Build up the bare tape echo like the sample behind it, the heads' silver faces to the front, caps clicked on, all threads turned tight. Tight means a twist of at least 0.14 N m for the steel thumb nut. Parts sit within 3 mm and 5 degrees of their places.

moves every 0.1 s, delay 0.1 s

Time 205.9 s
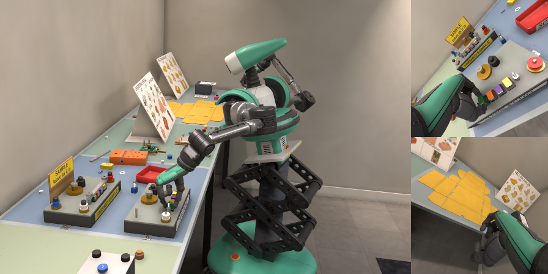C519 R574621844500600500406500533016t517525607i517568608m506543574r490540566l478539560e648627799 L484648524508599487598490486007t515468624i515439625m507455563r490458556l478458551e558595586

L498500502
L499500502501500501500
L500500500504500503500
L501501499507500505500
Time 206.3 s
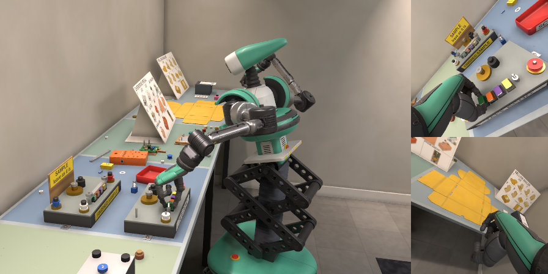C519 R574621844500600500406500533016t517525607i517568608m506543574r490540566l478539560e648627799 L483648525507599488599491486007t515469624i515439625m507455563r490458556l478458551e559595586

L501502498509500506500
L502502497509500506500
L501502498507500504500
L501502498
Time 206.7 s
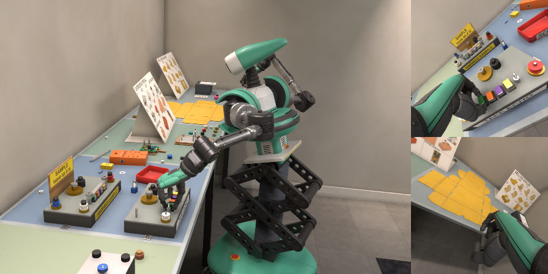C519 R574621844500600500406500533016t517525607i517568608m506543574r490540566l478539560e648627799 L484648524500600500599500485007t515469624i515439625m507455563r490458556l478458551e557600585

hold
hold
hold
Lt501489497i502510497
L500500500t500496499i500503499
